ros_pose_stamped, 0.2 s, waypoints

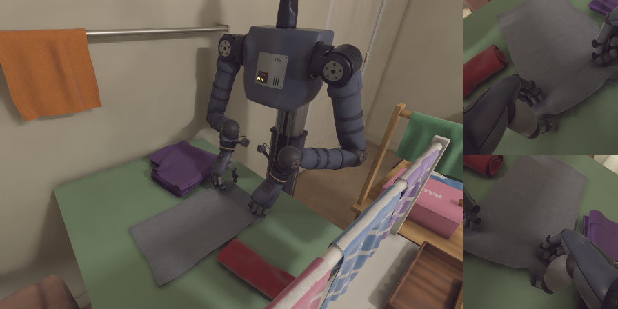R 327 -3 833, -25 27 -93, 94 -15 -30, 37, tips 15 21 124, 21 73 125, 4 73 125, -13 74 122, -28 75 109. L 336 154 833, -33 -17 -93, -94 14 30, 37, tips 15 -21 124, 21 -73 125, 4 -73 125, -12 -73 121, -27 -76 109. Base. Camera 905 490 1441, -65 -55 -53, -66 75 3
right_pose: {position: {x: 0.3267, y: -0.0026, z: 0.8328}, orientation: {x: -0.758, y: -0.625, z: 0.013, w: 0.188}}
right_gripper: {position: 0.0371}
right_thumb: {thumb_x: 0.0148, thumb_y: 0.0209, thumb_z: 0.1240}
right_index: {index_x: 0.0210, index_y: 0.0729, index_z: 0.1253}
right_middle: {middle_x: 0.0038, middle_y: 0.0731, middle_z: 0.1253}
right_ring: {ring_x: -0.0127, ring_y: 0.0735, ring_z: 0.1215}
right_little: {little_x: -0.0280, little_y: 0.0753, little_z: 0.1094}
left_pose: {position: {x: 0.3363, y: 0.1536, z: 0.8332}, orientation: {x: 0.653, y: -0.733, z: -0.044, w: 0.183}}
left_gripper: {position: 0.0367}
left_thumb: {thumb_x: 0.0149, thumb_y: -0.0211, thumb_z: 0.1243}
left_index: {index_x: 0.0212, index_y: -0.0730, index_z: 0.1252}
left_middle: {middle_x: 0.0041, middle_y: -0.0727, middle_z: 0.1249}
left_ring: {ring_x: -0.0125, ring_y: -0.0733, ring_z: 0.1214}
left_little: {little_x: -0.0275, little_y: -0.0758, little_z: 0.1092}
base: {forward: 0.0000, left: 0.0000, turn_left: 0.000}

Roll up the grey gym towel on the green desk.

right_pose: {position: {x: 0.3247, y: -0.0022, z: 0.8367}, orientation: {x: -0.757, y: -0.626, z: 0.008, w: 0.185}}
right_gripper: {position: 0.0444}
right_thumb: {thumb_x: 0.0151, thumb_y: 0.0165, thumb_z: 0.1240}
right_index: {index_x: 0.0210, index_y: 0.0763, index_z: 0.1253}
right_middle: {middle_x: 0.0038, middle_y: 0.0760, middle_z: 0.1253}
right_ring: {ring_x: -0.0127, ring_y: 0.0768, ring_z: 0.1215}
right_little: {little_x: -0.0280, little_y: 0.0794, little_z: 0.1094}
left_pose: {position: {x: 0.3356, y: 0.1542, z: 0.8361}, orientation: {x: 0.653, y: -0.734, z: -0.040, w: 0.182}}
left_gripper: {position: 0.0446}
left_thumb: {thumb_x: 0.0150, thumb_y: -0.0167, thumb_z: 0.1244}
left_index: {index_x: 0.0211, index_y: -0.0764, index_z: 0.1251}
left_middle: {middle_x: 0.0041, middle_y: -0.0772, middle_z: 0.1249}
left_ring: {ring_x: -0.0125, ring_y: -0.0778, ring_z: 0.1214}
left_little: {little_x: -0.0275, little_y: -0.0790, little_z: 0.1091}
